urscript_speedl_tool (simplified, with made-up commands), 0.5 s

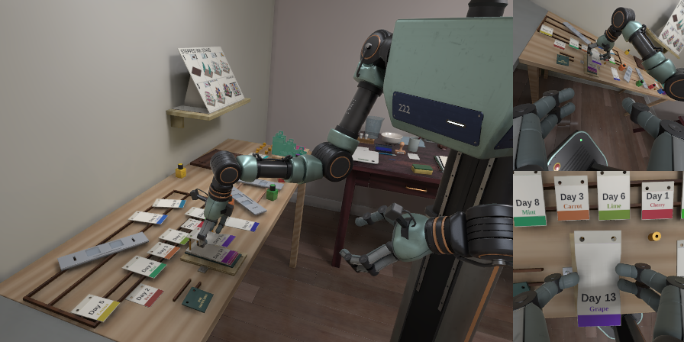R -108 550 803, -20 98 10, 33 -3 94, 47, tips 0 -34 132, 12 29 130, -12 32 131. L 214 365 549, -62 49 61, 42 -45 79, 67, tips 0 43 142, 12 -41 143, -12 -41 143. Base. Camera 615, 2 39 92, 100 -5 0

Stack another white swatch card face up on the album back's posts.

right: speedl(in_tool([0.002, -0.001, 0.011, 0.00, -0.02, 0.00]), a=5)
right: rq_move(165)
right: set_thumb([0.000, 0.000, 0.000])
right: set_index([0.000, 0.000, 0.000])
right: set_middle([0.000, 0.000, 0.000])
left: speedl(in_tool([0.000, 0.000, 0.001, 0.00, 0.00, 0.00]), a=5)
left: rq_move(120)
left: set_thumb([0.000, 0.000, 0.000])
left: set_index([0.000, 0.000, 0.000])
left: set_middle([0.000, 0.000, 0.000])
set_base([0.000, 0.000, 0.000])
